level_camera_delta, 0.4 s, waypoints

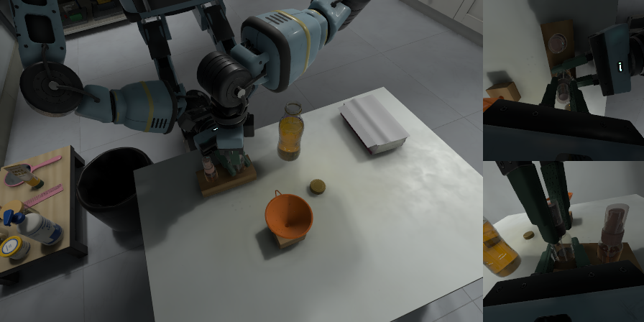R -47 518 345, 56 21 -80, -82 0 -57, 32. L -50 474 348, -1 100 0, 2 0 100, 23. Base. Camera 565, -6 82 57, 100 8 0

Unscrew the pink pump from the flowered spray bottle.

R499501499500500500492 L500500501502400499490 B500500500
